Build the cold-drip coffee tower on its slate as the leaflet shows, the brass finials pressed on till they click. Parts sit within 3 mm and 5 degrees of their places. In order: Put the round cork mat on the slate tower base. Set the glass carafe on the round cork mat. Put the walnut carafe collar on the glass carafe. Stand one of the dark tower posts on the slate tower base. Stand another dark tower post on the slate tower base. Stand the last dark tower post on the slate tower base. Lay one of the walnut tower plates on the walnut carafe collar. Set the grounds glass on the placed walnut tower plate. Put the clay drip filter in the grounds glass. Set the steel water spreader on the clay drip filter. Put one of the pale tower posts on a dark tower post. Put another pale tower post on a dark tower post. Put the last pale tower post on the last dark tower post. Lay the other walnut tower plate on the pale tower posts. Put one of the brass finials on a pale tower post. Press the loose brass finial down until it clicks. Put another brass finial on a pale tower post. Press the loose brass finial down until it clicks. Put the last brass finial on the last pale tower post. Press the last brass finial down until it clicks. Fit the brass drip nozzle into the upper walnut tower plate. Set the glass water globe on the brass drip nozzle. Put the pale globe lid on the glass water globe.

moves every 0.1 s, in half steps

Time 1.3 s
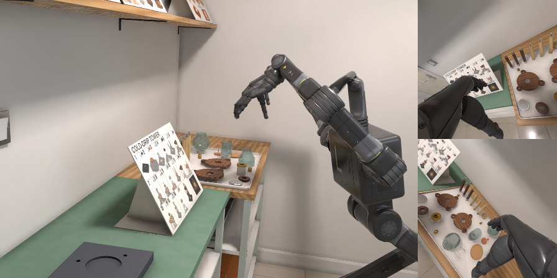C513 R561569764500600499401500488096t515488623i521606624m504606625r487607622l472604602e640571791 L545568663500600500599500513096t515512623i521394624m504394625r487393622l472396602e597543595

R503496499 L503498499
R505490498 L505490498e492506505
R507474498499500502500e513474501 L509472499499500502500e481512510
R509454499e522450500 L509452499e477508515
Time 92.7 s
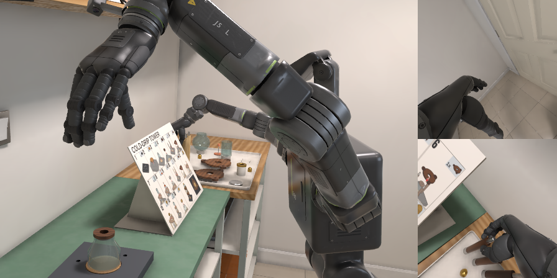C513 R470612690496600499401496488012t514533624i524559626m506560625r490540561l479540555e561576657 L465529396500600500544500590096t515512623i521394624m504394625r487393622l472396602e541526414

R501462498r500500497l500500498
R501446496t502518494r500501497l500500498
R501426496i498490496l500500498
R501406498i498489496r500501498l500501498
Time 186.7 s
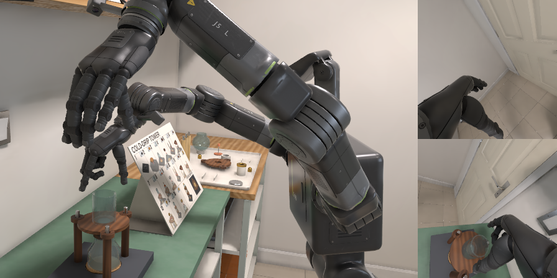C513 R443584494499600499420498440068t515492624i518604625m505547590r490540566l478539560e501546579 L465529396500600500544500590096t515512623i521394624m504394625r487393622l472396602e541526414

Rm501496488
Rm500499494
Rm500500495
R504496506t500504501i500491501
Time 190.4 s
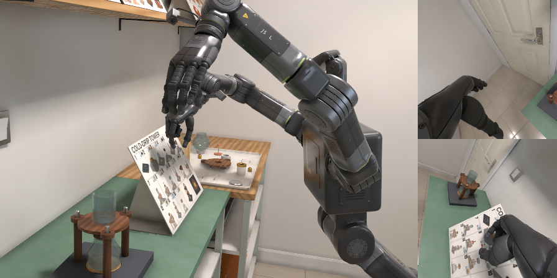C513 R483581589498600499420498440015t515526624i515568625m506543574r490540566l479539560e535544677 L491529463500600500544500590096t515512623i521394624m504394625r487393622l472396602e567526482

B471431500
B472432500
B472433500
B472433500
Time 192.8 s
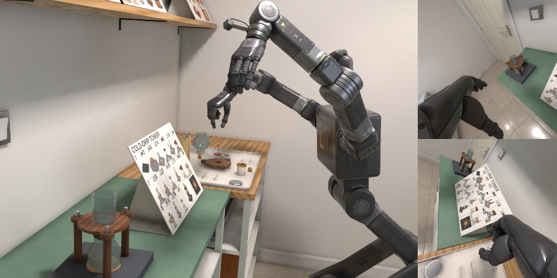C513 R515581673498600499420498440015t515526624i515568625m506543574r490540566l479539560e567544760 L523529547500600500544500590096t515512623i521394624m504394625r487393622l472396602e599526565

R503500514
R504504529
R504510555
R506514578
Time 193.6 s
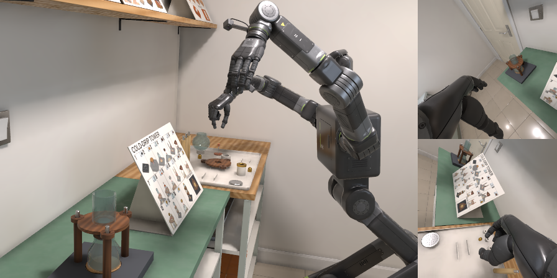C513 R516588702498600499420497440015t515526624i515568625m506543575r490540566l479539560e578551781 L523529547500600500544500590096t515512623i521394624m504394625r487393622l472396602e598526565

R507524614500500500500
R508524612
R506522612
R506522612
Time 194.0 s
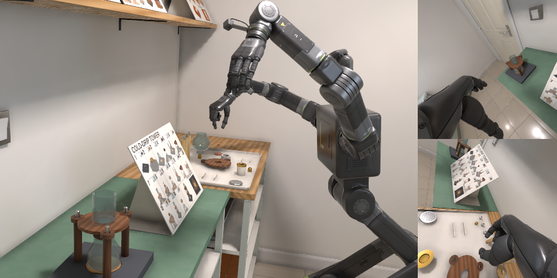C513 R517593725498600498420497440015t515526624i515568625m506543575r490540566l479539560e590560794 L523529547500600500544500590096t515512623i521394624m504394625r487393622l472396602e599526565

R508522612500500500500e565530543
R508524612e561524537
R507522610
R507522610500500500500
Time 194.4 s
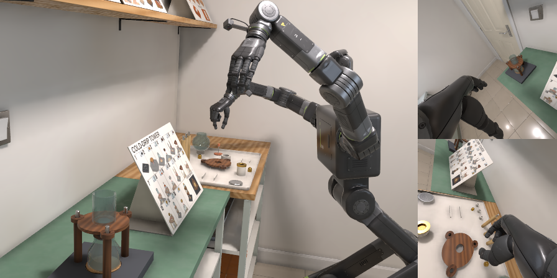C513 R518598748498600498420497440015t515526624i515568625m506543575r490540566l479539560e602566802 L523529547500600500544500590096t515512623i521394624m504394625r487393622l472396602e598526565

R508524611
R508526612
R507528610
R506534605
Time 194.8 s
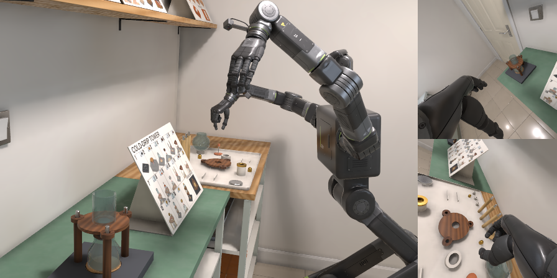C513 R520604771498600498420497440015t515526624i515568625m506543575r490540566l479539560e611572806 L523529547500600500544500590096t515512623i521394624m504394625r487393622l472396602e598526565

R505544603 L503498499
R507552597
R506560579
R505564560
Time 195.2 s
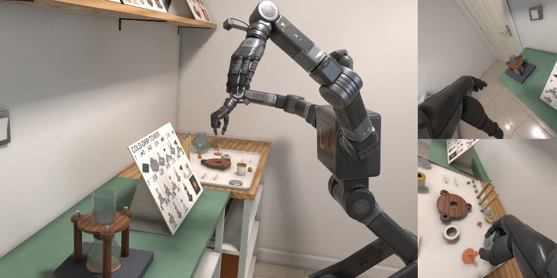C513 R520616789498600497420497440015t515526624i515568625m506543575r490540566l479539560e616575807 L523529547500600500544500590096t515512623i521394624m504394625r487393622l472396602e598526565

R503556536
R503540514
R504520501
R503510499
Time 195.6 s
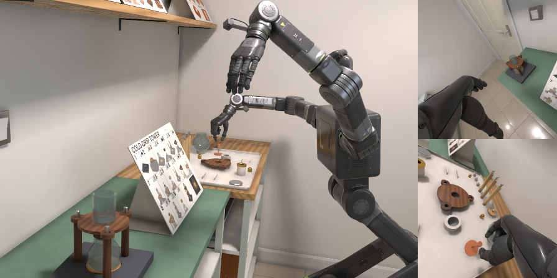C513 R521623793498600498420497440015t515526624i515568625m506543575r490540566l479539560e616576807 L523529547500600500544500590096t515512623i521394624m504394625r487393622l472396602e598526565

hold
hold
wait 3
R502496494
R500496494
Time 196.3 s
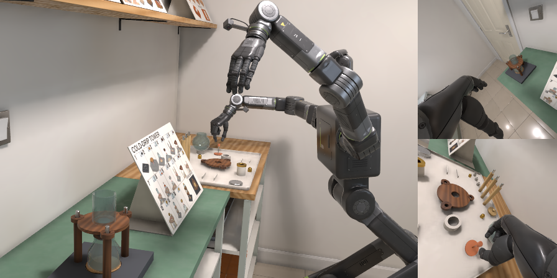C513 R521624792498600498420497440015t515526624i515568625m506543575r490540566l479539560e616576807 L523529547500600500544500590096t515512623i521394624m504394625r487393622l472396602e598526565

R501496496499500502500
hold
R503498499
hold
hold
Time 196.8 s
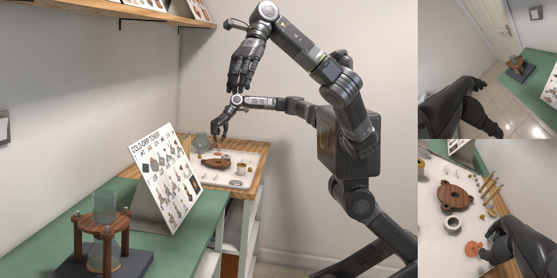C513 R520624792497600497420496440015t515526624i515568625m506543575r490540566l479539560e617576807 L523529547500600500544500590096t515512623i521394624m504394625r487393622l472396602e598526565

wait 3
R503506499
R503516499
R503522499
R501522498t500502500i500498500
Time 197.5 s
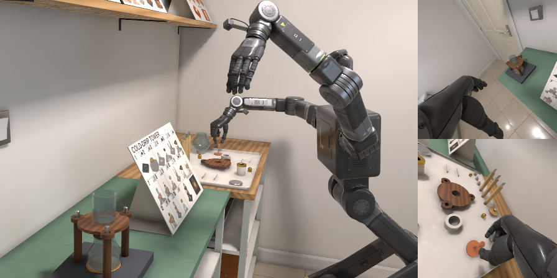C513 R520627792497600497420496440015t515526624i515568625m506543575r490540566l479539560e616577807 L523529547500600500544500590096t515512623i521394624m504394625r487393622l472396602e598526565

R500516500t500505500i500496500
R503508499i500496500
R503500499t500504500i500496500
R503498499t500504500i500496500
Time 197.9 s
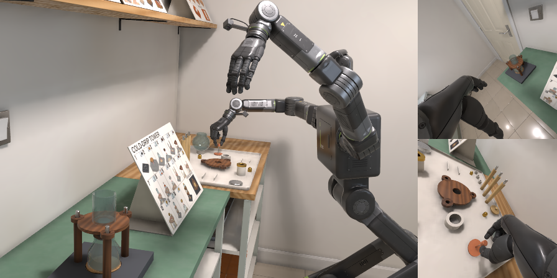C513 R520630792497600497420496440008t515531624i515564625m506543574r490540566l479539560e616577807 L523529547500600500544500590096t515512623i521394624m504394625r487393622l472396602e598526565

Rt499504500i500495500
Rt499504500i500495500
Rt500504500i501495500
Rt501503499i501497499m500500499
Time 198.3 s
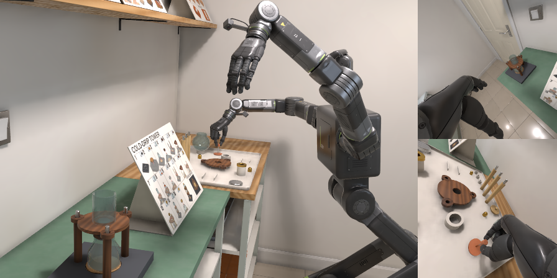C513 R520630792497600497420496440003t515534625i516560626m506543574r490540566l479539560e616577807 L523529547500600500544500590096t515512623i521394624m504394625r487393622l472396602e598526565

Rt501505498i501495498m500500497r500500497l500500498
Rl500500497
Rt501508498i501493498m500500497r500500497
R503490499m500500497r500500497l501500497
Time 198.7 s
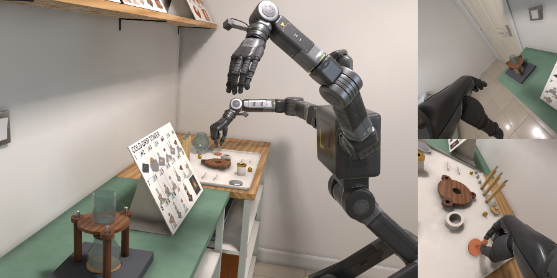C513 R520630792497600497420496440002t515534624i516559625m506544571r490540563l479539557e616577807 L523529547500600500544500590096t515512623i521394624m504394625r487393622l472396602e598526565

R503480499m500500497r500500497
R501460492
R501438481501502498500t500506498m500500497r500501498l500501499e499486502
R500422461501504498500e498482499
